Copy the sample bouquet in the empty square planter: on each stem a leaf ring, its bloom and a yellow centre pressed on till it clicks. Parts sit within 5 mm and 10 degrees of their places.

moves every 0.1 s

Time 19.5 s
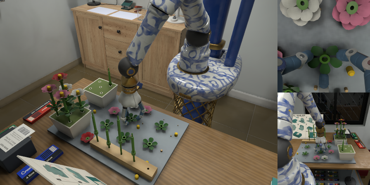C537 R489654413500600500553500415044t500472647i527516647m473516647e534526430

R500498500i497498499
R500489501m502499499
R499478502t500502499i498499499
R495466506500502500500m501499499
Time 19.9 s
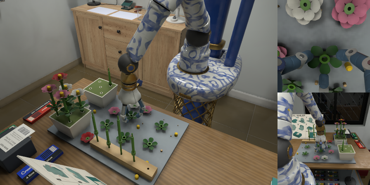C537 R489649413500600500553500415044t500472647i527516647m474516646e536523432

R490459511500503500500
R486459518500504500500t500501500m501499500
R482462523501506500500e507487518
R479464526501507499500e505490516
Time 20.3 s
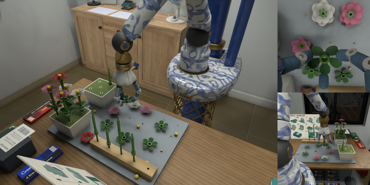C537 R484634419500600499548500412044t500472647i527516646m473516646e541515441

R478466527500507499500i499499500e501492516
R477467528500507500500
R478467529501507500500
R478467528501507500500
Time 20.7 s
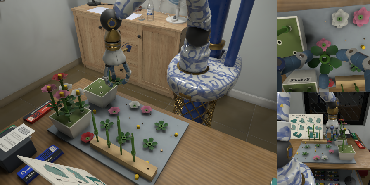C537 R473616433500600499537499407045t500472647i527516647m473515647e541512449

R478467528501507500500
R478467528501507500500
R480470525500506500500
R484476520500505500500
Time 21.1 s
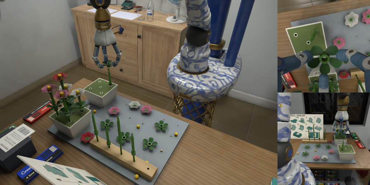C537 R464602445500600499527499404045t500472647i527516647m473515647e539511454

R489483514501504500500
R494492507
R498498502
hold
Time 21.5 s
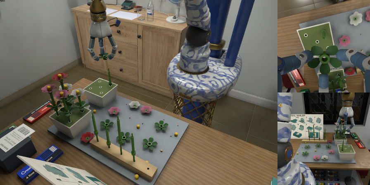C537 R461598449500600500524500403045t500472647i527516647m473515647e538511455

hold
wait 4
R503509503t500502499i497498499m503499499
R505517506t500503499
R505521507
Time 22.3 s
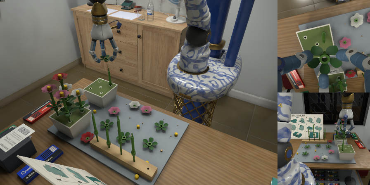C537 R462600449500600500524500403044t500472647i527516647m473516646e538511455

R504522505i497498499
R502521503
R501517501
R500514500
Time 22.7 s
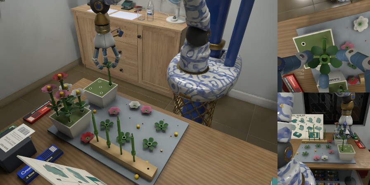C537 R463611451500600500524500403044t500472646i527516646m474516646e536512454

R500511500e496504494
R500506500
hold
hold
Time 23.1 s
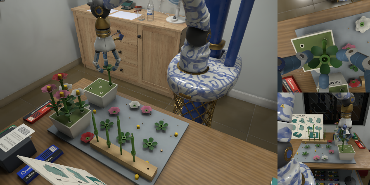C537 R463614451500600500524500403044t500472646i527516646m474516646e535513452

hold
R500501500
R500502501
R500502500
R500503499
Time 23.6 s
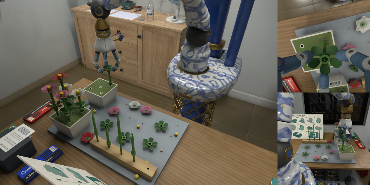C537 R463614451500600500524500403044t500472646i527516646m474516646e535513452

R499503499
R499503500
hold
hold
hold
